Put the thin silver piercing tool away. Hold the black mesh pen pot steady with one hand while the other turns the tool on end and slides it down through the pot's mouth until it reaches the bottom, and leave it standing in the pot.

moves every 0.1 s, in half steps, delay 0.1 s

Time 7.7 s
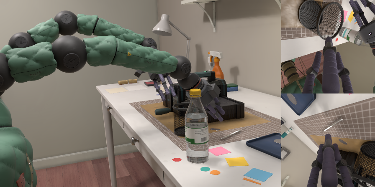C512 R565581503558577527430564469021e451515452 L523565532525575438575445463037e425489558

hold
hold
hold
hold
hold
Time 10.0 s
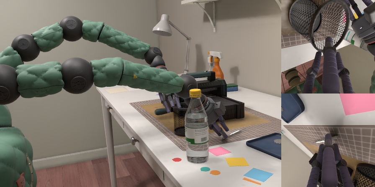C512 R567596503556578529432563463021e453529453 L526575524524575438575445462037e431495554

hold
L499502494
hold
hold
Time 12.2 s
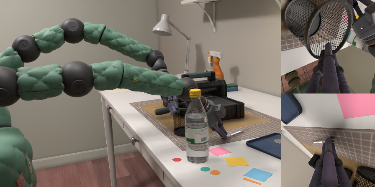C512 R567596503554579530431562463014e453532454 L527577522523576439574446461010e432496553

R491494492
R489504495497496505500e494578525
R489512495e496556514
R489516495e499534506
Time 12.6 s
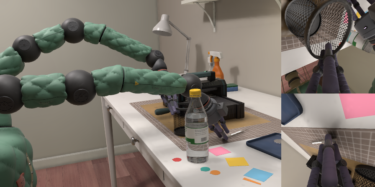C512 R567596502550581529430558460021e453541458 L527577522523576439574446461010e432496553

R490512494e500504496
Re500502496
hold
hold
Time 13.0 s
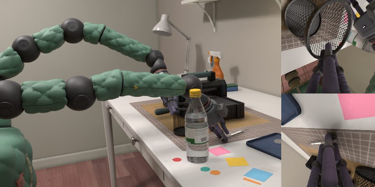C512 R567597502551581530430559460021e453541457 L527577522523576439574446461010e432496553

R489522495499500502487
R489532495
R489534495
hold
hold
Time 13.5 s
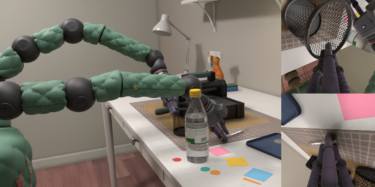C512 R567597502551581529430559460011e453543458 L526577522523576439574446461010e432496553

hold
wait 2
R490530496499498502490
R490528496
hold
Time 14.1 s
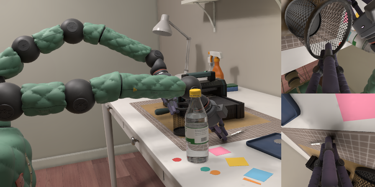C512 R567597502551581530430559460010e453543458 L526577522523576439574446461010e432497553

hold
hold
hold
hold
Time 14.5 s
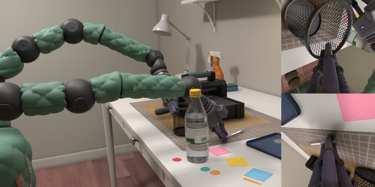C512 R567598502551581530430559460009e453543458 L526577522523576439574446461010e432497553

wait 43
R490524496
R490516496
R492502497
R492484497497498501500e500504504
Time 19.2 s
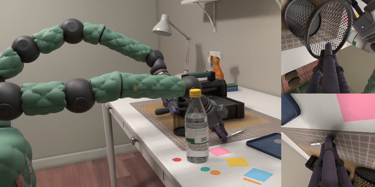C512 R567598502551581530430559459009e453542457 L527577522523576439574446461010e432496553

R494458499494492499500e498474499
R493428500488484493500e502430489
R490402501483474485500e502396482
R483398501478466482500e500392481
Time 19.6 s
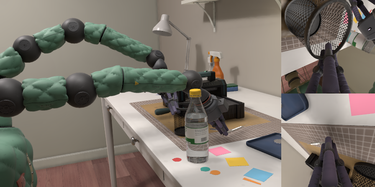C512 R568589503551581529436558451009e453533456 L527577522523576439574446461010e432496553

R482400503477462481500e493408484
R482404503474462481500e491426492
R482408506472462480500e489438498
R482412506472462480500e487448499
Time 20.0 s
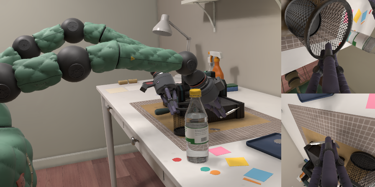C512 R566573504554579529455556430009e451516454 L527577522523576439574446461010e432496553

R481416507472462480500
R481420507472462480500
R480424509472462480500
R479430508472462480500
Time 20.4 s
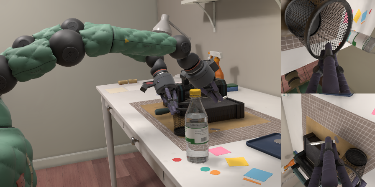C512 R563559506557577528482545413009e448506453 L527577522523576439574446461010e432496553

R476434511472464480500
R475438513472464480500
R475440513469464481500
R474444512469464481500
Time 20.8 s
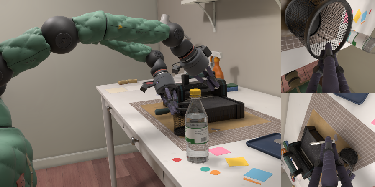C512 R560550508560575528503533406009e444498452 L527577522523576439574446461010e432496553

R474448512469464481500
R474452512469464481500
R474456512469464481500
R473458514469464481500
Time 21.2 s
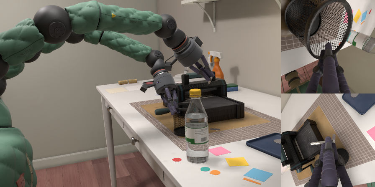C512 R556541511562573527528511405009e441491452 L527577522523576439574446461010e432496553

R473462514469464481500
R473464514469466481500
R472468515468466483500
R472470515467466482500
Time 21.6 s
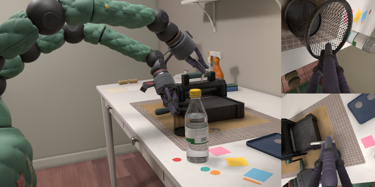C512 R552536514565571527545493411009e437485452 L527577522523576439574446461010e432496553

R470474514467466482500
R472474515467466482500
R472478515467466482500
R473480514467466482500
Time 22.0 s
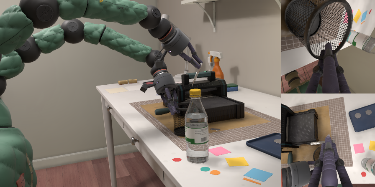C512 R548533516567570526559471425009e434481452 L527577522523576439574446461010e432496553

R473484514467466482500
R471486513467468482500
R471490513467468482500
R473492514465468481500
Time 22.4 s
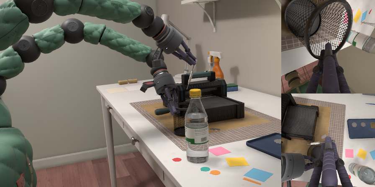C512 R543531519570567526568449448009e430477452 L527577522523576439574446461010e432496553

R473492514464468482500
R473496514464468482500
R474498512464470482500
R475500510464470482500
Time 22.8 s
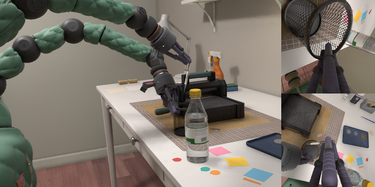C512 R539530522572565525570435470009e428475452 L527577522523576439574446461010e432496553

R476500511464470482500
R479500511466470483500
R481504507469474485500
R486502503477480488500
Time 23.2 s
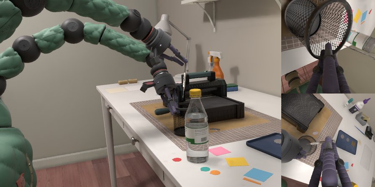C512 R536531524574563524566425496009e426473453 L527577522523576439574446461010e432496553

R490498501484486492500
hold
hold
hold
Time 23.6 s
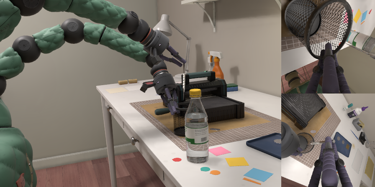C512 R535531524574562524563423506009e425473453 L527577522523576439574446461010e432496553

hold
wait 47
R497508493504502498500
R496526491507504497500
R501554487
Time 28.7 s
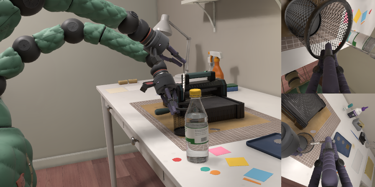C512 R535532524575562525563422505009e426473452 L527577522523576439574446461010e432496553

R507580485504502500500
R513600482505500503500
R517606480507500507500
R520598479510500511500
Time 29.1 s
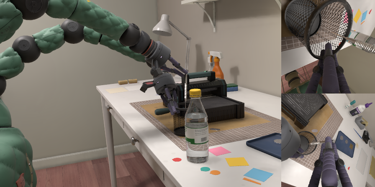C512 R537546522575561525563422501009e430479452 L527577522523576439574446461010e432496553

R521582478511500512500
R518560478513498510500
R513544482511498509500
R507530485
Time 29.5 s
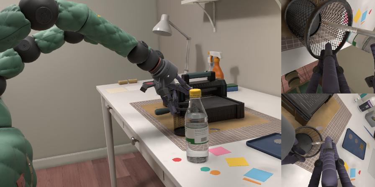C512 R541560519571564530568427497009e435485451 L527577522523576439574446461010e432496553

R501522491504500505500
hold
hold
hold
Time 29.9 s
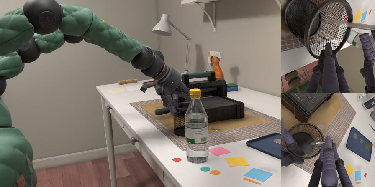C512 R542563518569565532570429495009e436486450 L527577522523576439574446461010e432496553

hold
hold
hold
R494500499
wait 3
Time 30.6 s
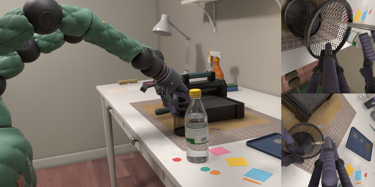C512 R542563518569565531570428495009e436486450 L527577522523576439574446461010e432496553

hold
R497500498500500500518
hold
hold
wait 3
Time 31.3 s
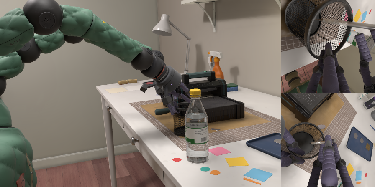C512 R542564518569565531570429496028e436486450 L527577522523576439574446461010e432496553

hold
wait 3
R490488494 L497496498500500500527
R484478492
R472458485
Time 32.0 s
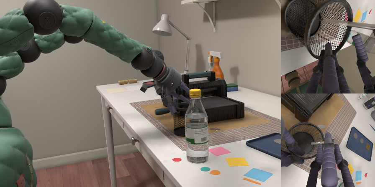C512 R541563518569565531570429495027e436485450 L527577522523576439574446461010e432496553

R462440481
R453426473
R448420470
R448420470 L496490502
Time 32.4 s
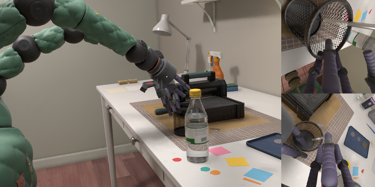C512 R536554515569565531570428495027e429476445 L527577522523575439574446461037e432496553

R451424469 L494482510
R456432473 L488458530
R462440474 L479434548
R467450477 L472412567
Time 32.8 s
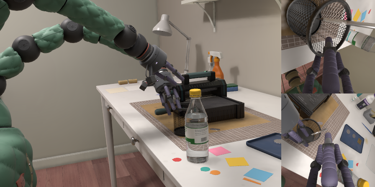C512 R528542510569565531570428495027e422468439 L526574525523575439574446461037e429493555

R474458481 L468402574
R481470486 L468410570
R487480490 L474424557
R492490495 L483450534
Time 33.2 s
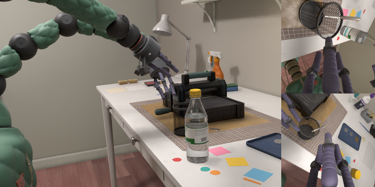C512 R524535508569565531570428495027e418464436 L521558538523575439574445461037e423487559

hold
hold
hold
hold
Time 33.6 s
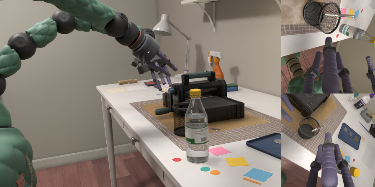C512 R524535507569565531570429496027e418464436 L520555540523575439574446461037e422486560

hold
hold
R498496496
hold
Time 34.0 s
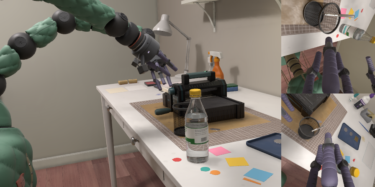C512 R524535508569565531570429495027e418464436 L520555540523575439574446461037e422486560

hold
hold
hold
hold
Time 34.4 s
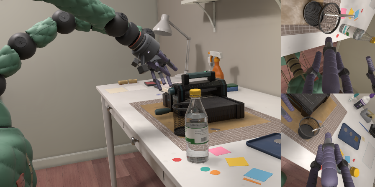C512 R524535507569565531570429495027e418464436 L520555540523575439574446461037e422486560

done
